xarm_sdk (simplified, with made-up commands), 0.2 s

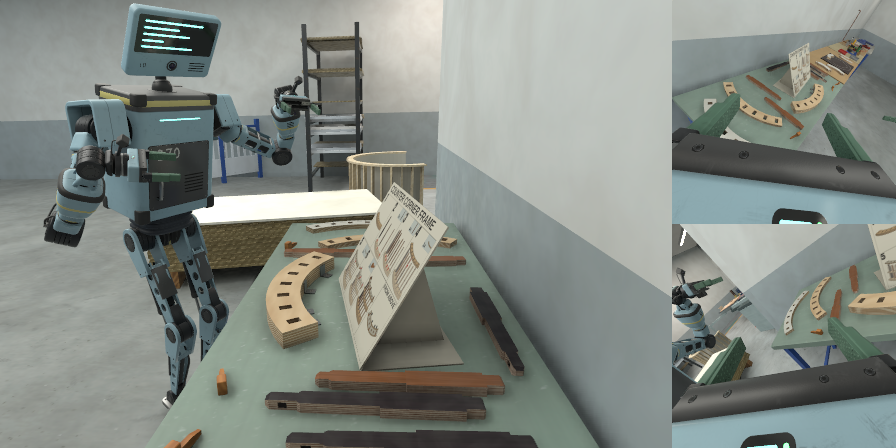R 376 -240 299, 50 85 -13, 77 -51 -37, 110. L 420 325 437, 83 -48 -30, -47 -88 8, 110. Base. Camera 1463 -1018 471, -54 80 -27, 83 55 -2
right.set_servo_cartesian([376.4, -239.8, 298.9, -109.7, -66.7, -12.4])
right.set_gripper_position(850)
left.set_servo_cartesian([419.7, 325.0, 437.3, 164.4, -71.8, -13.5])
left.set_gripper_position(850)
base.move(0.0, 0.0, 0.0)

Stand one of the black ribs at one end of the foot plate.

right.set_servo_cartesian([376.1, -240.3, 298.9, -109.5, -66.8, -12.5])
left.set_servo_cartesian([419.2, 324.4, 437.8, 164.5, -71.7, -13.7])
base.move(21.3, -35.5, 2.0)
